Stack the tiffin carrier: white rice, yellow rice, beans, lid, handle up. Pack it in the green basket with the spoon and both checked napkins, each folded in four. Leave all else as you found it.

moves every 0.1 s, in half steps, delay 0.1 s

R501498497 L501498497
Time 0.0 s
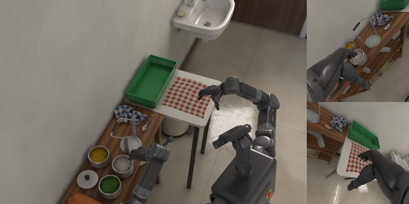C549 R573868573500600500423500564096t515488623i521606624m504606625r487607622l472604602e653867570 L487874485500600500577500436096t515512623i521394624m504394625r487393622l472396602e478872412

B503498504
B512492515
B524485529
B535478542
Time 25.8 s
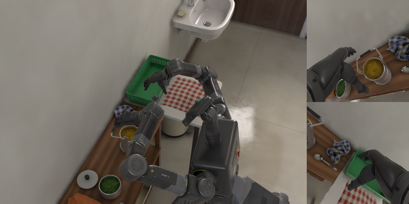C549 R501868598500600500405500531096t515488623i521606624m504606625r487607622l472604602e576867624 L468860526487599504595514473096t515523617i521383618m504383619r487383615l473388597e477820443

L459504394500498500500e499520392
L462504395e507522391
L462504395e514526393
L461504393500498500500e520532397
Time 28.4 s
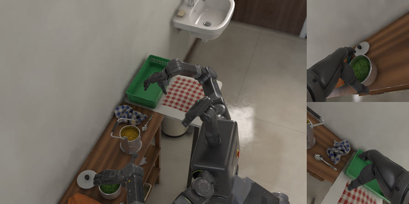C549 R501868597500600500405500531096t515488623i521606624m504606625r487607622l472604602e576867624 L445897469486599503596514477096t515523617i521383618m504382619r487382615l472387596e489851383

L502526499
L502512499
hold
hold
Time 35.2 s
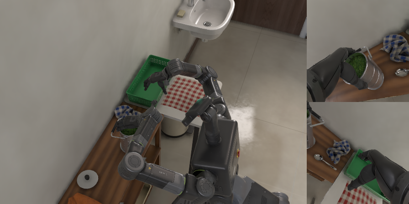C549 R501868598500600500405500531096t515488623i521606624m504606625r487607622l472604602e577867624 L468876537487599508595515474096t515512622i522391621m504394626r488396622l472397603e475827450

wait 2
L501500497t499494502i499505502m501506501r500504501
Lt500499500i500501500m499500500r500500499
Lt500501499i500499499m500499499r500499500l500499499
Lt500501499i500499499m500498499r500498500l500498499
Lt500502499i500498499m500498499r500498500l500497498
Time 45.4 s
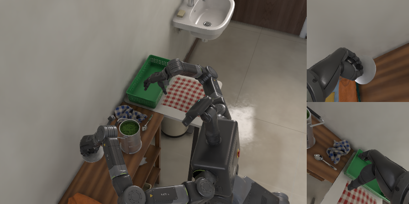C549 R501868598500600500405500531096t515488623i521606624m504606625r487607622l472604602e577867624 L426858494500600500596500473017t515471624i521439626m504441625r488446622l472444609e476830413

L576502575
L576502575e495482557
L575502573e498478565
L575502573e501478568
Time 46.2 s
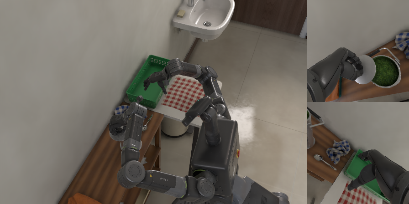C549 R501868598500600500405500531096t515488623i521606624m504606625r487607622l472604602e577867624 L457860525499600500596501473017t515471624i521439626m504441625r488446622l472444609e476822437

L552500549
L535498532
L517498513
hold
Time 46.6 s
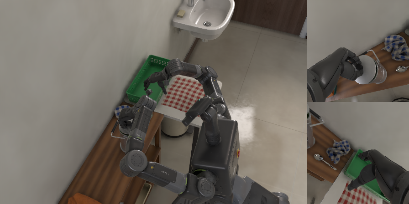C549 R501868598500600500405500531096t515488623i521606624m504606625r487607622l472604602e577867624 L467861535500600500596500473017t515471624i521439626m504441625r488446622l472444609e478821449

hold
hold
hold
L497502499
L495508498
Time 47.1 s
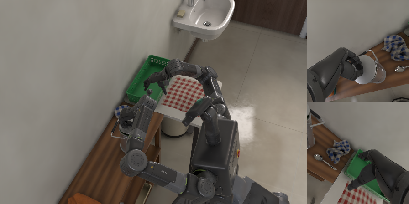C549 R501868598500600500405500531096t515488623i521606624m504606625r487607622l472604602e577867624 L467861535500600500596500473017t515471624i521439626m504441625r488446622l472444609e478821450

L497512497
L499514496e501500502
L501514497
L501512497
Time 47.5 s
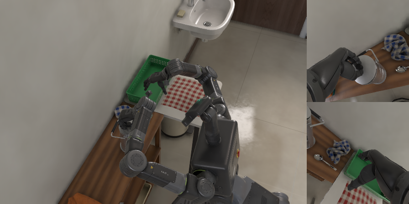C549 R501868598500600500405500531096t515488623i521606624m504606625r487607622l472604602e577867624 L466864535500600500596500473017t515471624i521439626m504441625r488446622l472444609e477822449

hold
hold
L501504497
Li499509498
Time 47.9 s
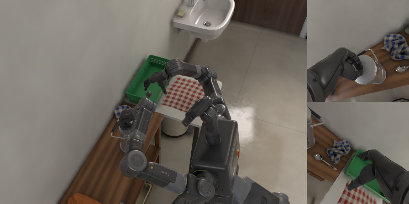C549 R501868598500600500405500531096t515488623i521606624m504606625r487607622l472604602e576867624 L466865535500600500596500473016t515471624i521438626m503441625r488446622l472444609e477822449

hold
Lt501494499i499505499m500501500
Lt500501500i500500499m500501500
Li500499499m500499500r500499500l500499500
Lt500502500i500498500m500498500r500498500l500498500
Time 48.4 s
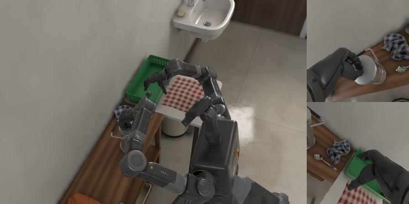C549 R501868598500600500405500531096t515488623i521606624m504606625r487607622l472604602e576867624 L466865535500600500596500473018t515472624i521438626m503440626r488446622l472444609e477822449

Lt500502500i500498500m500497500r500497500l500497500
Lt500503500i500497500m500497500r500496500l500496500
Lt500507500i500490500m500489500r500491500l501491500
Lt500507500i500488500m500488500r500487500l500484500
Lt500505500i500492500m501489500
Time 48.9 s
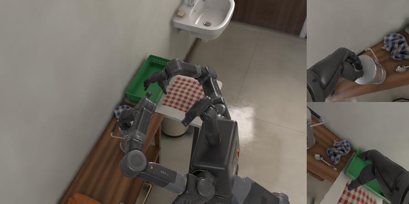C549 R501868598500600500405500531096t515488623i521606624m504606625r487607622l472604602e576867624 L466865535500600500596500473027t515476625i521433625m503436625r488440622l473438609e477822449

Lt500502500r500489500l500490500
Lm500499500
Lr500496500
Li500501500
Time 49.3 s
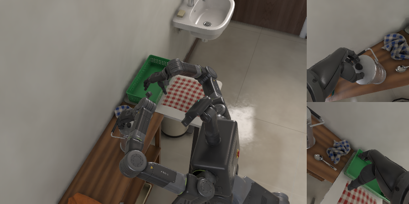C549 R501868598500600500405500531096t515488623i521606624m504606625r487607622l472604602e576867624 L466865535500600500596500473041t515481624i521425625m504425625r488426622l473424610e477822449

hold
hold
R501482497t500505501i500495501m500494500r500495500l500496502e498486501 L501482497
R499466498t500511501i500489501m500489500r500489500l500492504e492472501 L501464496
R488440496499500498500t500511501i500488501m500488500r500488500e470454498 L496436484
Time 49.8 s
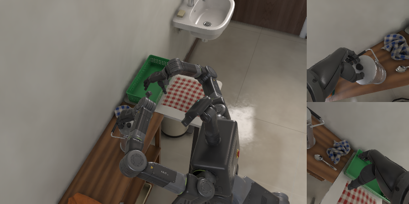C549 R501866598500600500405500531096t515491624i521602625m504603625r488604622l472602604e576866624 L466863535500600500596500473040t515481624i521426625m504426625r488425622l473423610e477822449

R470428494497500492500t500512500i500488500m500488500r500488500l500495502e442444493 L490426467
R437436491497498486500t500512500i500489500m500488500r500488500l501494503e417436483 L476436439500500500500
R410460486495498481500t500512500i500489500m500488500r500488500l501490503e408436474 L464462413
R396476482494498477500t500513500i500489500m500488500r500488500l500486502e409434465 L458476401
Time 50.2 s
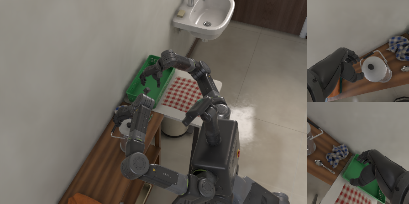C549 R492854597508600497405508530065t515507624i521586626m504587625r488587622l472594607e565855623 L463851527500600500596500473040t515481624i521426625m504426625r488425622l473423610e479817443

R396482476494498477500t500511500i500489500m500488500r500488500l500485501e412430455 L459484398500504500500
R405486462494498479500t500510500i500488500m500488500r500488500l500488500e420432448 L461488399501510502500
R414492444495500481500t500509500i500489500m500489500r500489500l500488500e416444439 L462494401501514502500
R428502424496500484500t500509500i500494500m500495500r500495500l500495500e424454438 L461504410501520502500
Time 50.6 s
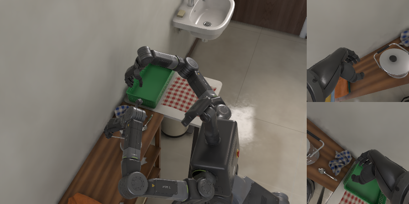C549 R472851591525597493408526528037t515520624i521572626m504572625r488572622l472576609e547841614 L454848506499600500595501468040t515481624i521426625m504426625r488425622l473423610e478820423

R439510409497498486500t500503500i500496500m500496500r500497500l500495500e431468438 L462510418501524504500
R451512401496498489500t500503500e433482437 L465512426501528504500
R457512399496500489500t501506498i500495499m500497499e433490433 L466514429503530503500
R459512400496500489500t500502500i500500499m500499500r500499500e438492429 L467512431503530503500
